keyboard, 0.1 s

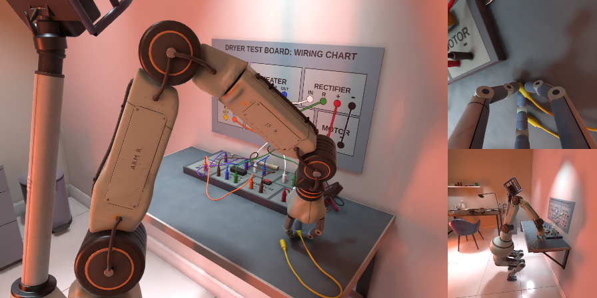R 196 489 689, 2 94 34, -5 34 -94, 10, tips 0 -14 145, 12 6 146, -10 5 146. Base. Camera 505, 0 36 93, 100 -1 0

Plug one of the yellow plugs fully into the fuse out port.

> r3 x10
